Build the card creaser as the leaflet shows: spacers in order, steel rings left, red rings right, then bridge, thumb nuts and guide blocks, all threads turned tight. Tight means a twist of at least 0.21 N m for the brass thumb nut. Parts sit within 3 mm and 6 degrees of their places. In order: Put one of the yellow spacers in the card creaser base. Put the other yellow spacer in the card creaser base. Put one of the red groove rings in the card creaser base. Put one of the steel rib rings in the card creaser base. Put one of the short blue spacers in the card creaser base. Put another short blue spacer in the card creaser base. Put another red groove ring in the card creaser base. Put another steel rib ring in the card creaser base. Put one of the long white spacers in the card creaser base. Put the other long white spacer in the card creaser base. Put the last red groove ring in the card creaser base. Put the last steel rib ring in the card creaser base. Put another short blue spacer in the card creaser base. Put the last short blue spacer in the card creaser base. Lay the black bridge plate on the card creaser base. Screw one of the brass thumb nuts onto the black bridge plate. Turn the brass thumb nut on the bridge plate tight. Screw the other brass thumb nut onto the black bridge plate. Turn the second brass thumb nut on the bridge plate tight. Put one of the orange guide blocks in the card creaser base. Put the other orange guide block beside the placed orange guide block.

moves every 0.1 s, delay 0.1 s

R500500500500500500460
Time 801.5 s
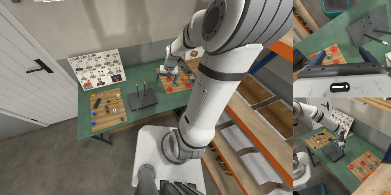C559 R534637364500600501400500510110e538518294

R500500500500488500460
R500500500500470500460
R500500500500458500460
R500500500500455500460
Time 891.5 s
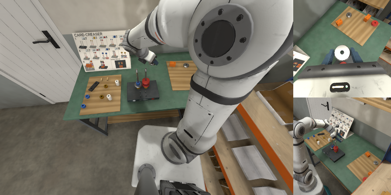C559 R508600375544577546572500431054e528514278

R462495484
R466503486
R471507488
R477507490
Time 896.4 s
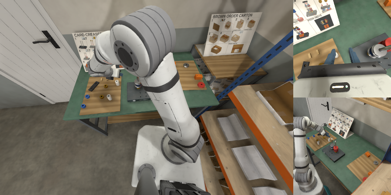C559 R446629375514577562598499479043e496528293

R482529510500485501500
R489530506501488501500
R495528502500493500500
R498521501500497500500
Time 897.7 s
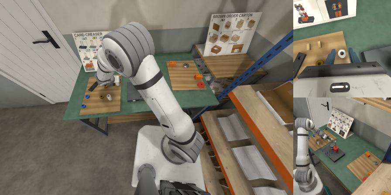C559 R440648378502577564600500497043e488537301

R500512500
R500508500500500500460
R500504500500500500460
R500502500500500500460
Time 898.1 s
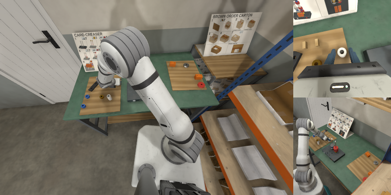C559 R440653378502577564600500497043e486539302

hold
R500500500500500500467
hold
hold
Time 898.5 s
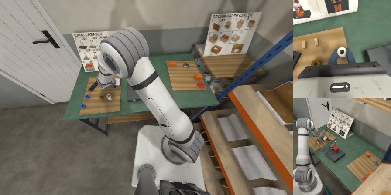C559 R440654378502577564600500497026e486539302

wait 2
R500494500
R501487499
R505477499
R510468498
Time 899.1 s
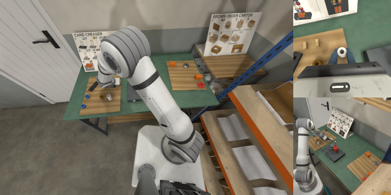C559 R440651378502577564600500497026e487538301

R518459497
R524454495
R528453494
R531454494
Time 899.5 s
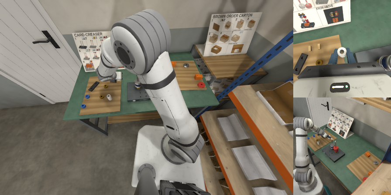C559 R447634377502577564600500497026e498528294

R532455494
R533455494
R534457493
R534458493
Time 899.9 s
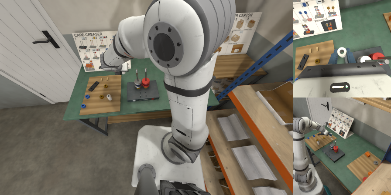C559 R461614374502577564600500497026e515518283

R535462493
R536468493
R537479493
R537489493
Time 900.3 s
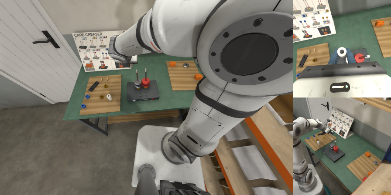C559 R478597370502576564600500497026e533512267

R535498494
R531504494
R525507495
R520506496
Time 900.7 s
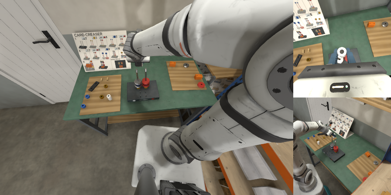C559 R493597368502577564600500497026e539512260

R513505497
R507503498
R503501499
R501500500
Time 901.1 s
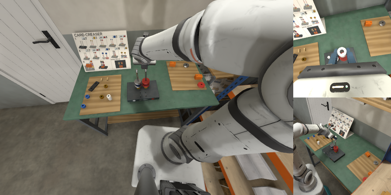C559 R498599366502576564600500497026e540512258

hold
hold
R500502500
R500504500
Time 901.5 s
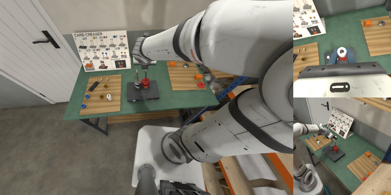C559 R498599366502577564600500497026e540512259

R500506500
R500507500
R500511500
R500517500
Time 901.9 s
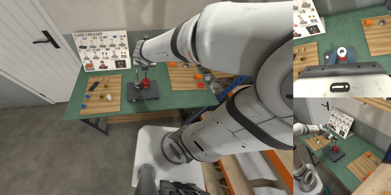C559 R498602367502576564600500497026e539512260

R500527500
R500535500
R500537500
R500535500
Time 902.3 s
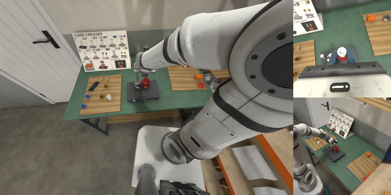C559 R498614367502577564600500497026e536512266

R500530500
R500524500
R500515499
R500509500
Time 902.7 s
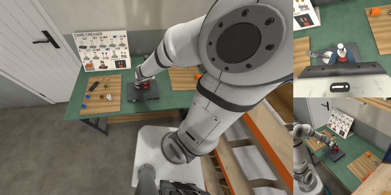C559 R498627366502577564600500497026e529514276

R500504500
hold
hold
R500500500500500500510
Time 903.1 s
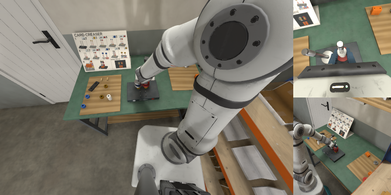C559 R498628367502576564600500497026e529514276

hold
hold
hold
hold
R500496497
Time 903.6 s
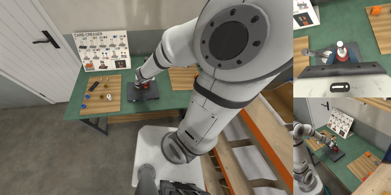C559 R498628366502576564600500497036e529514276

R500492493
R499484486
R495478481500501500500
R488479480500503500500
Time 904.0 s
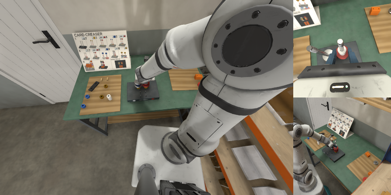C559 R498624363502576564600500497036e532513271

R481485482499506500507
R470494486499509500500
R462501489500512500500
R457509491500515500500
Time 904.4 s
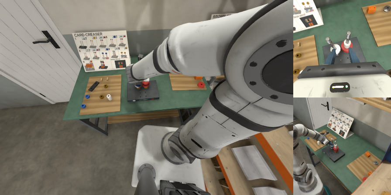C559 R489618356508577564599500488043e532512267

R456515492500516500500
R456520492500515500500
R456521492500515500500
R457522492500516500500
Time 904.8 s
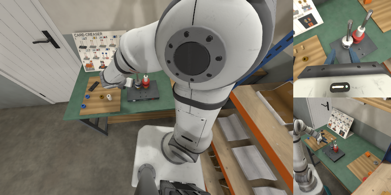C559 R468625351524577560593500463043e508519279

R458523492500516500500
R458524491500515500500
R459524491500515501500
R461523492500513501500
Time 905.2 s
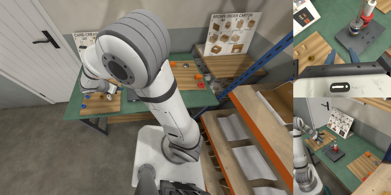C559 R451633348536576553583500444043e492527284

R464521492500511500500
R471517493500507500500
R477514494
R485509496
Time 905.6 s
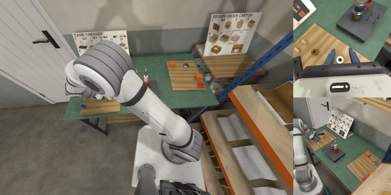C559 R436642344545576546572500431043e476540287

R490505497
hold
R499500500
hold
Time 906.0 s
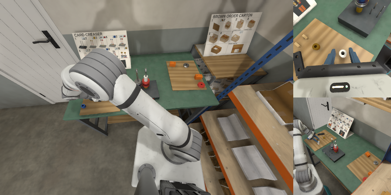C559 R431645343545577546572500431043e472543287

hold
R501505500
R501510500
R501514500
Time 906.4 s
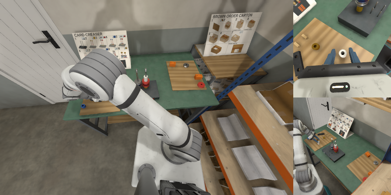C559 R431647343544577546572500431043e472544287

R501516500
R501513500
R500507500500500500460
R500503500500500500460
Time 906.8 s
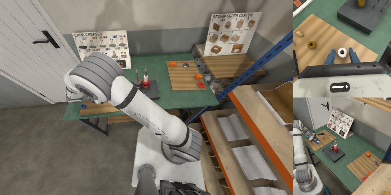C559 R432652343544577546572500431043e470546288

R500502500500500500460
R500501500500500500460
hold
hold
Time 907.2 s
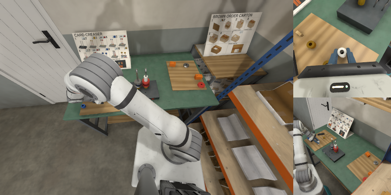C559 R431653343545577546572500431027e469547289

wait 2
R500495500
R501489500
R504480501
R508471503
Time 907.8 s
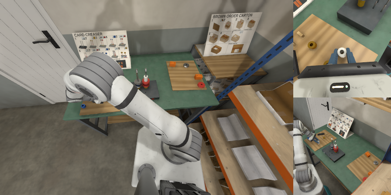C559 R432650343545577546572500431026e471544288

R515463506
R522458509
R527456511
R529457512
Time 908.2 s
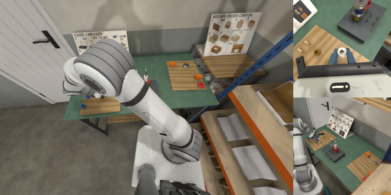C559 R438636346544577546572500431026e480536287

R530458512
R531459512
R532460513
R532461513
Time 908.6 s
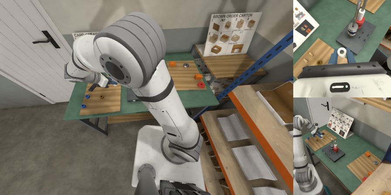C559 R451618351544577546572500431026e495526284

R533463513
R534465514500501500500
R534473514
R534482514
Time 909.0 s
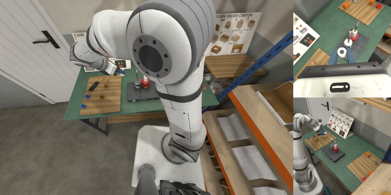C559 R467600358544577546572500431026e512518280

R531492513
R527499511
R521503508
R516504506
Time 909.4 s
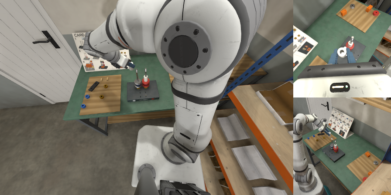C559 R480597363544577546572500430026e518516279

R511503504
R507503503
hold
hold
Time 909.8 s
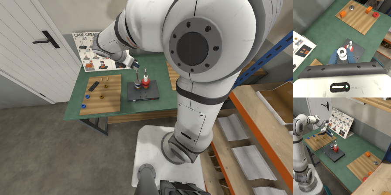C559 R485599364545577546572500430026e519516279

hold
R500501500
R500502501
R500504501
R500507500
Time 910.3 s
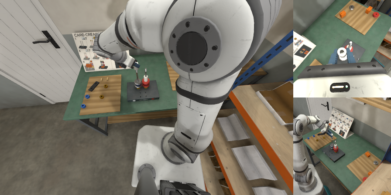C559 R485599365545577546572500430026e519516279

R500512500
R500518500
R501527500
R500534500
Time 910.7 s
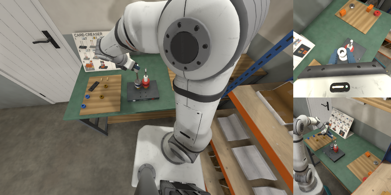C559 R485605365545577546572500430026e517517281

R500537499
R500535499
R500530500
R500523500
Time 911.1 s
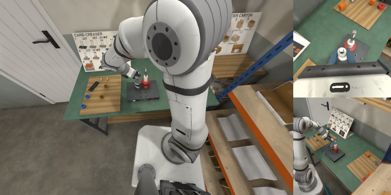C559 R485622365545577546572500430026e510520287

R500515500
R500509500
R500504500
hold
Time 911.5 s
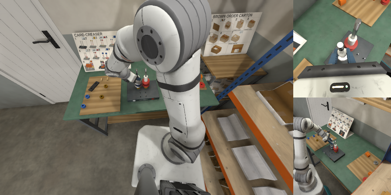C559 R485627365545577546572500430026e508521289

hold
R500501499500500500510
hold
hold
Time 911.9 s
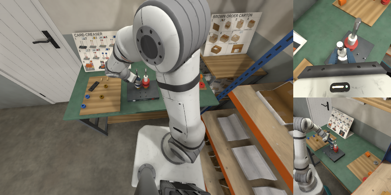C559 R485627365545576547572501430028e508521289

hold
R499498499
R497494497
R494488492
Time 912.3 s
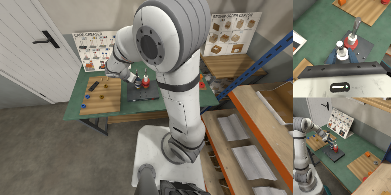C559 R484627364545577546572500430036e508521289

R491481486
R494480480
R500483475
R510490471499500500534
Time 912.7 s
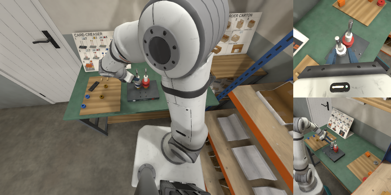C559 R482620357544577547572501430036e511519284

R519497469499501500500
R528503473500502500500
R535507482
R543510492500502499500
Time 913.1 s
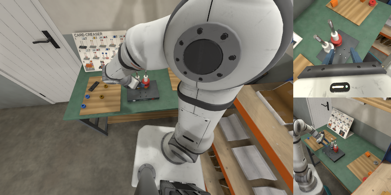C559 R493620345545577546571501430061e522514274

R549512499
R551512504499502500500
R551512507499503500500
R551512510500503500500
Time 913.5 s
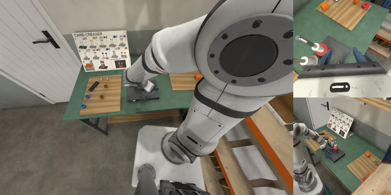C559 R515625346547577544568500427070e529513272

R550512512
R551512512500502500500
R550512514
R550512515501502499500
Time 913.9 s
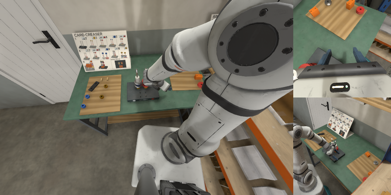C559 R535630350548577542566500425070e532513273

R550512516501503499500
R550512516
R550512517500502500500
R550512517500502500500
